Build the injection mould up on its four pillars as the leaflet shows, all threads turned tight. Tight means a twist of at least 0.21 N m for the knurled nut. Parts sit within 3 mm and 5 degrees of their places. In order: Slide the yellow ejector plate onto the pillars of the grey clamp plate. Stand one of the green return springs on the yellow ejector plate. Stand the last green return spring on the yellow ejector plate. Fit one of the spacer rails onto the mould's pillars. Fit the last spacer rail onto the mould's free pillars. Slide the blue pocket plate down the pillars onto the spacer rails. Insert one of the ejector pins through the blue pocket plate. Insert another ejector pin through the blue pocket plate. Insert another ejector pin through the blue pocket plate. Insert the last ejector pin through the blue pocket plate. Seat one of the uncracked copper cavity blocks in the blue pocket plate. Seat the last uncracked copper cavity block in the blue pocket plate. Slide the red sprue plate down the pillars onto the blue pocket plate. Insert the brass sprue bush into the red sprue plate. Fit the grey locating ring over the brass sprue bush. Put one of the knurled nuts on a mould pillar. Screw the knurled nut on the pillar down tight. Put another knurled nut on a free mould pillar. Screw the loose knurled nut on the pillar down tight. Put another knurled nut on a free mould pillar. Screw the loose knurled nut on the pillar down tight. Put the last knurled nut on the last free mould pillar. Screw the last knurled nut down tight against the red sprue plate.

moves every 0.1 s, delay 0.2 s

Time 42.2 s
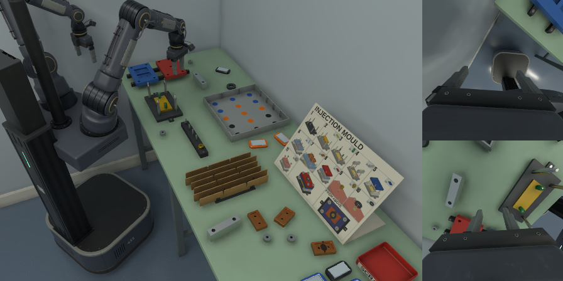C542 R462731630499600499444499417046e429634566 L340728653500600500580500440110e291623614

R542513530501526499500
R532512522501520499500
R522512515500514499500
R513511509500509500500
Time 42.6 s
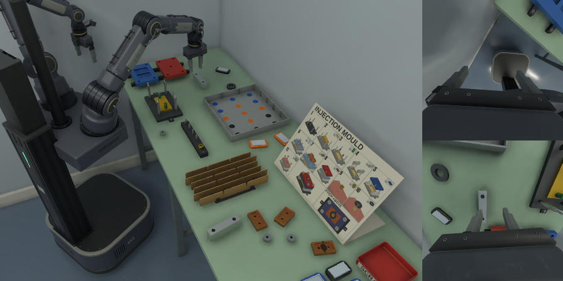C542 R481737643500600500416500446046e436651582 L340728654500600500580500440110e291623614

R506511505
R503510501501502499500
R501507500
R500503499
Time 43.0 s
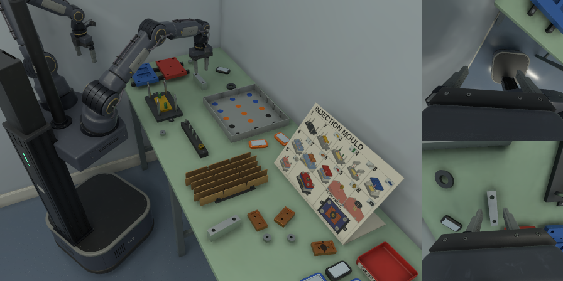C542 R486742647499600499411499455046e440661587 L340728653500600500580500440110e291623614

hold
hold
hold
R499505498
R499512498
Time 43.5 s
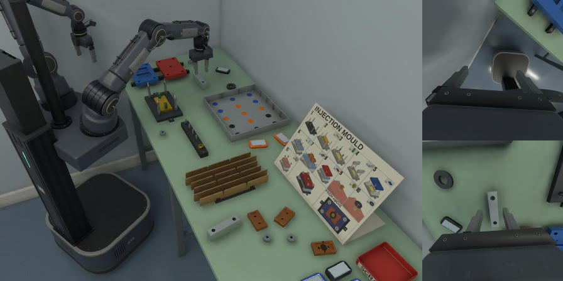C542 R486744647500600500410500456046e440662587 L340728653500600500580500440110e291623614

R499518497500499501500
R499520498
R499522498
R499520499
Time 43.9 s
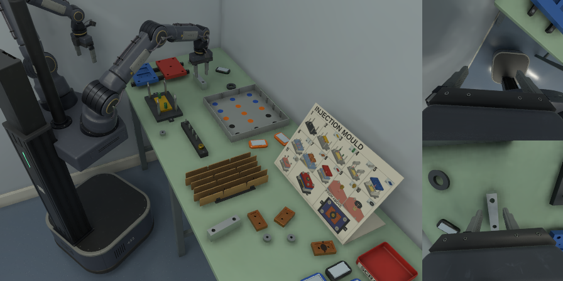C542 R486749646500600500411500455046e440663588 L340728654500600500580500440110e291623614

R500517499
R499513499
R499507499
hold
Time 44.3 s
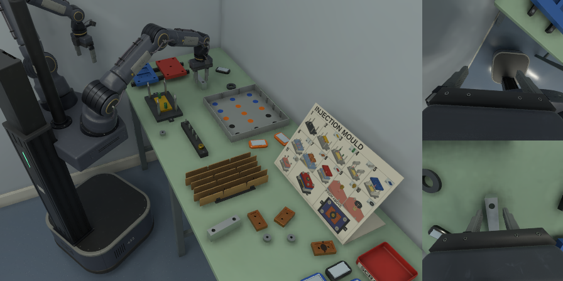C542 R486758646499600500411499455046e441667589 L340728653500600500580500440110e291623614

R500499499
R500499499500500500460
R500499499500500500460
R500500499500500500460
hold
R499499499500500500467
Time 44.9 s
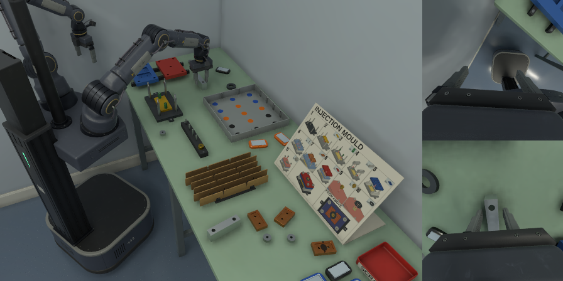C542 R486759646499600500411499455040e442668590 L340728653500600500580500440110e291623614

R499499499
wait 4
R500491499
R500481499
R499468499
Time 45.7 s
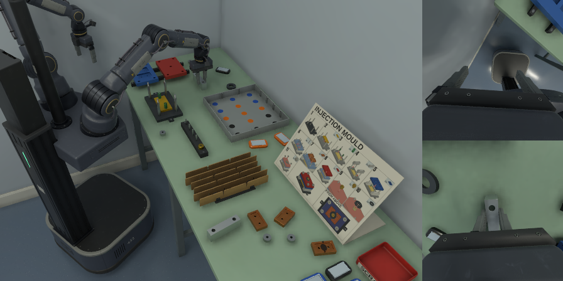C542 R486759646499600500411499455025e442668590 L340728653500600500580500440110e291623614

R498458497501499499500
R495453491501494500500e496473484
R491455483500488500500e496468478
R488463475500483500500
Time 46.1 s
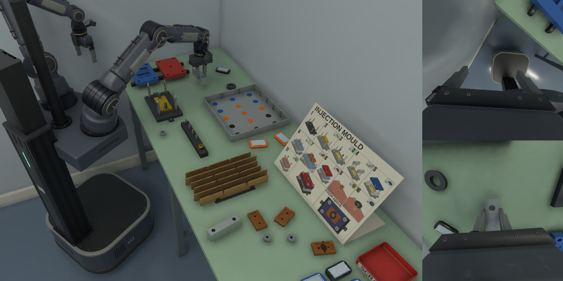C542 R486748645500600500411500455025e440662587 L340728654500600500580500440110e291623614

R485473472500480500500
R482477466500476500500
R479478462500472501500
R477479457500469501500
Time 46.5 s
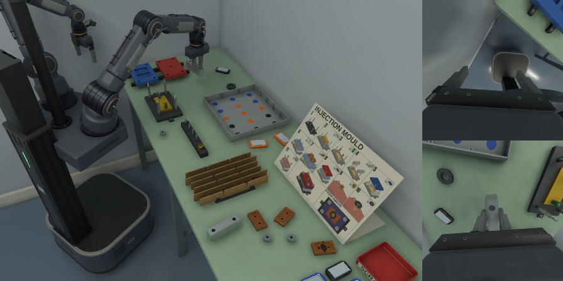C542 R481733637500600500423501436025e437647577 L340728653500600500580500440110e291623614

R476483454500467500500
R476488453500467500500
R475492453500467501500
R476495454499468501500
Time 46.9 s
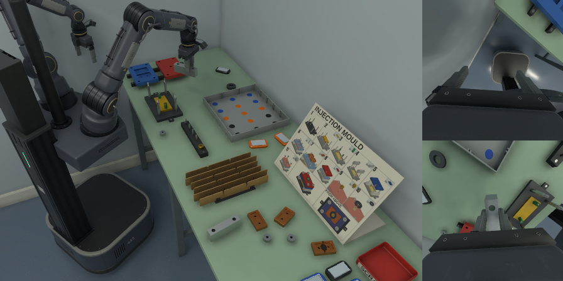C542 R472725620500600500457501410025e433634559 L340728653500600500580500440110e291623614

R476497454499467500500
R477498456500468500500
R479498460500472501500
R482501467500477501500
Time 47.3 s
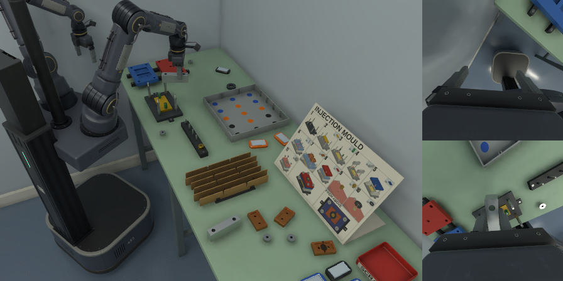C542 R462723601501600500504500400025e428626541 L340728653500600500580500440110e291623614

R486504475500482501500
R492509485499489500500
R496512493499496500500
R498509498
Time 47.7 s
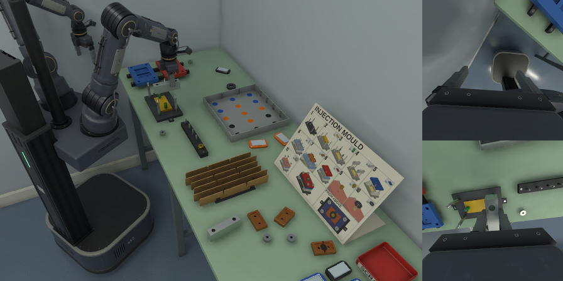C542 R454724587500600501539501408025e424623528 L340728653500600500580500440110e291623614

hold
R500498499
hold
hold
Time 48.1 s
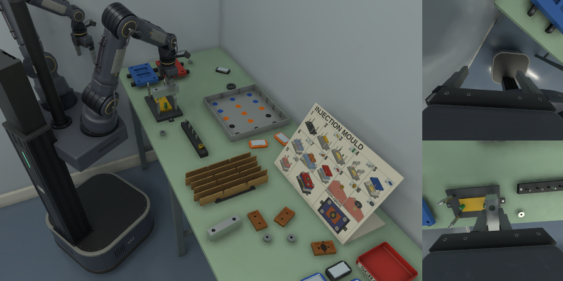C542 R453728586500600500542500409025e424623529 L340728654500600500580500440110e291623614

hold
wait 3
R499503500500499501500
R498508500
R498511499
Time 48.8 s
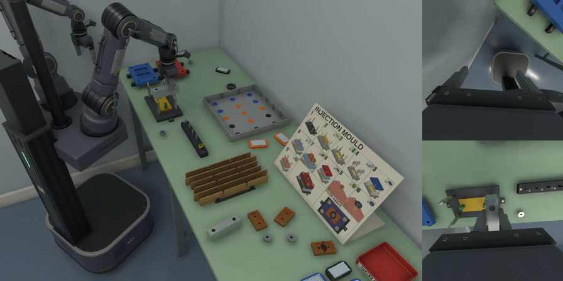C542 R453728586500600500542500409025e424623529 L340728653500600500580500440110e291623614

R499509499
R499505499
hold
hold
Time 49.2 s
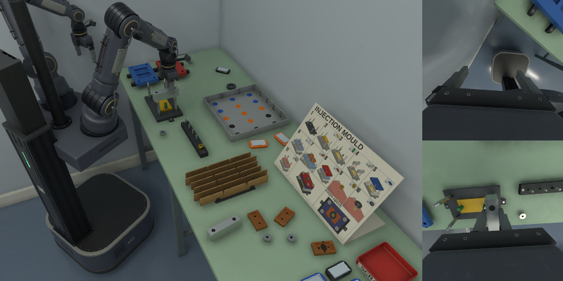C542 R453732586499600500543500410025e426624531 L340728653500600500580500440110e291623614

hold
R500506500
R500514500
R499522499
R499524499
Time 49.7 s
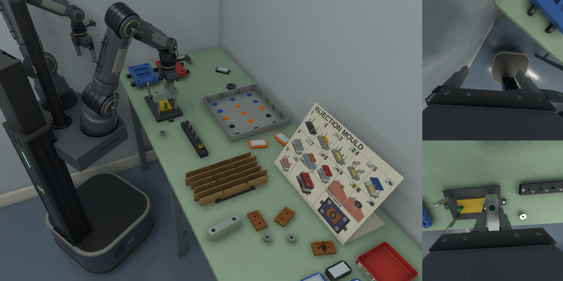C542 R453733586499600500543500410025e427624532 L340728653500600500580500440110e291623614

R499526499
R499525499
R499523499
R499521499
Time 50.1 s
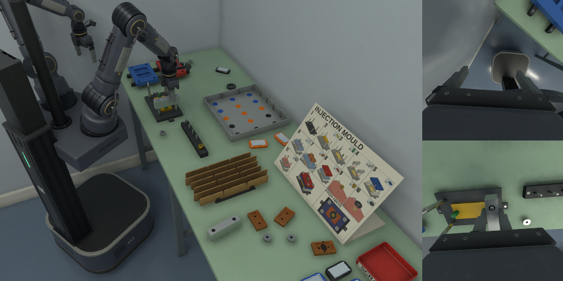C542 R453744586499600500543500410025e431627539 L340728653500600500580500440110e291623614

R499516499
R499512499
R499506499
hold
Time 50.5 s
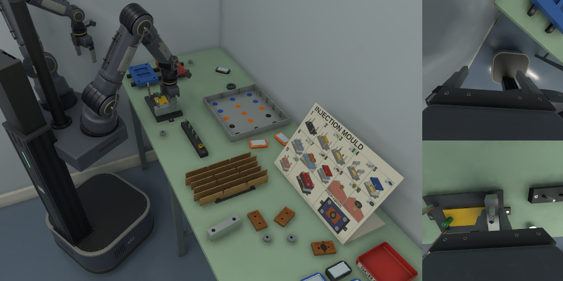C542 R453753586499600500543500409025e435630545 L340728653500600500580500440110e291623614

hold
R499501499500500500510
hold
hold
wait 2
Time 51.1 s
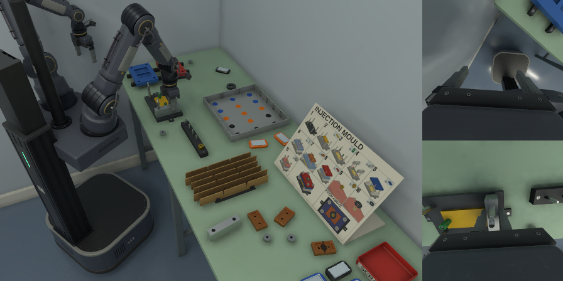C542 R453755586500600500543500410025e436631546 L340728653500600500580500440110e291623614

hold
R500495500
R500486500
R500474500
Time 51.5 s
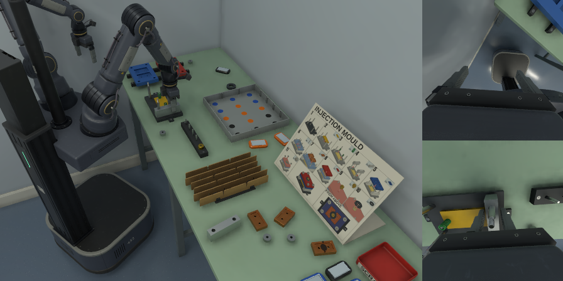C542 R453755586499600500543500410035e436631547 L340728653500600500580500440110e291623614

R500463499
R501455496500498500500
R504451491500495500500
R511458480500490500500
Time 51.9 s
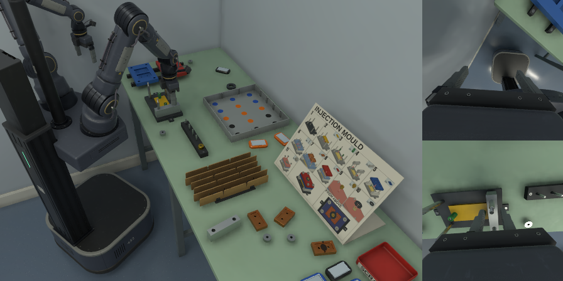C542 R453743586499600500543500410035e431627540 L340728653500600500580500440110e291623614

R518471467500484500500
R523482458500480500500
R526487454500477500500
R523491458500479500500
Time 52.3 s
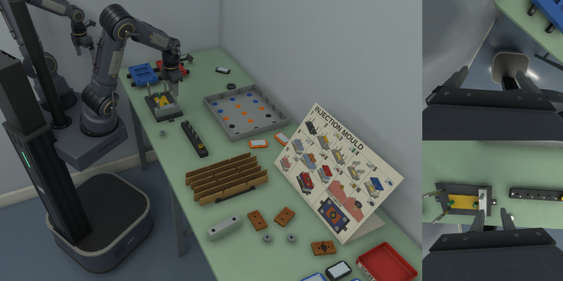C542 R458728576500600500558501419035e424623525 L340728653500600500580500440110e291623614

R518496466500483500500
R512502476499488499500
R507510487499494499500
R502512495
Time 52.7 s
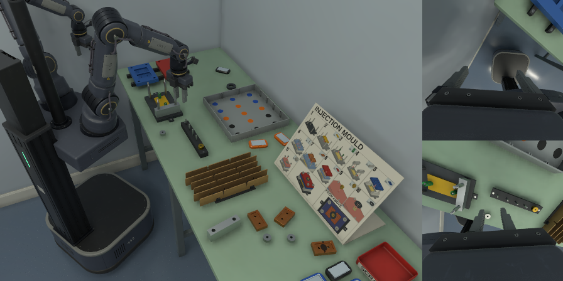C542 R467725560499600501578501437035e419622517 L340728653500600500580500440110e291623614

R500507499500499500500
hold
hold
B500499500
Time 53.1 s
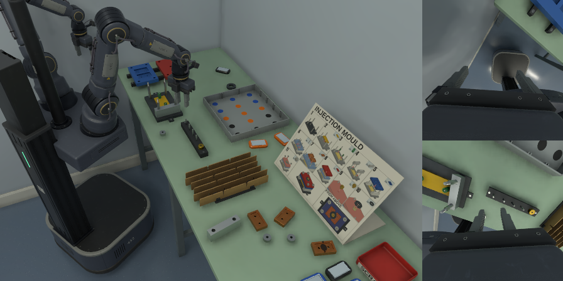C542 R468729558500600500580500441035e420623518 L340728653500600500580500440110e291623614

B496493500
B490482501
B482469501
B476457501
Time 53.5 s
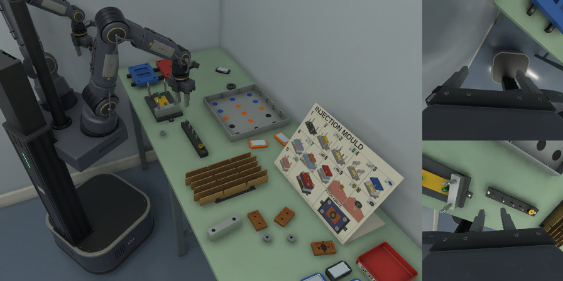C542 R469729557500600500580500441035e421623517 L341728652500600500580500440110e292623613

B472450501
B471447502
B472448502
B474453501
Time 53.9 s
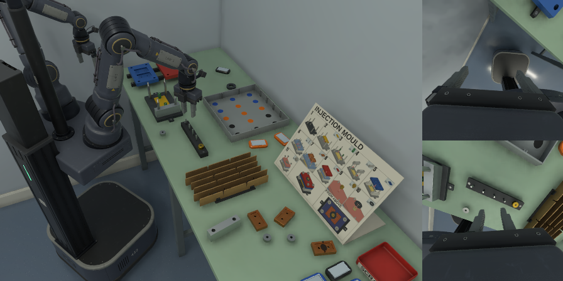C542 R478729537500600500581500441035e428623500 L349728632500600500580500440110e299623596

B479462500
B485473500
B493487501
hold
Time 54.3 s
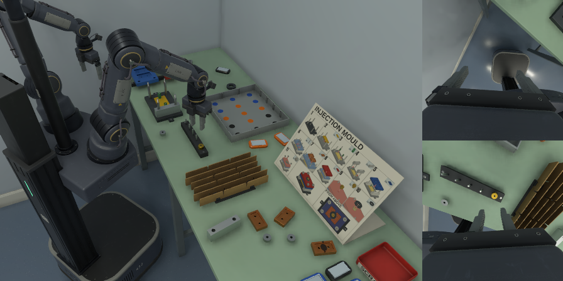C542 R486729518500600501581501441035e438623480 L358728613500600500580500440110e308623576

hold
hold
hold
hold
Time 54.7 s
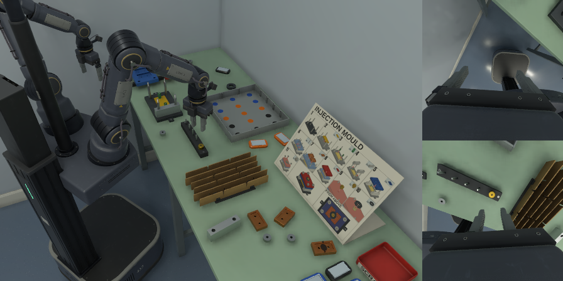C542 R487729518500600500581500441035e439623477 L358728612500600500580500440110e309623572

hold
hold
R502500491500501500510
R505501481500502500500
R510503469500504500500
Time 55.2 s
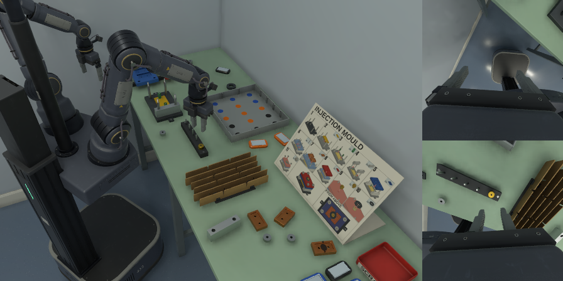C542 R487729517500600500581500441035e440623477 L358728612500600500580500440110e309623572

R513504459500505500500
R516505448500506500500
R518505442500506500500
R520506440500507499500
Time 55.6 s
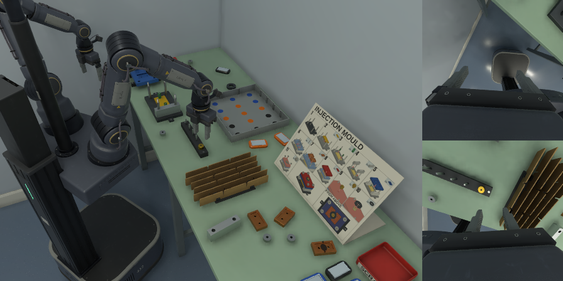C542 R491730506499600500578501437045e438623475 L358728612500600500580500440110e309623572

R521506437500507499500
R521506437499507500500
R520506438499507500500
R520506439500507500500
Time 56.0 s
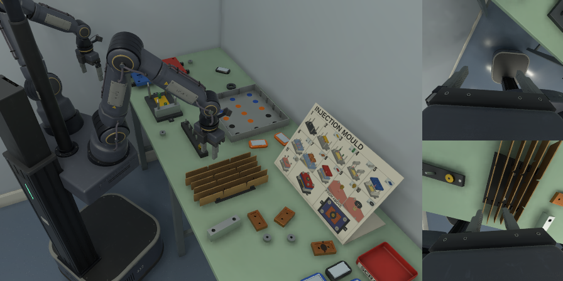C542 R499733481500600501571501430045e440623475 L358728612500600500580500440110e309623572

R520506437500508499500
R520506439499507499500
R520506438499507500500
R518506445500506500500
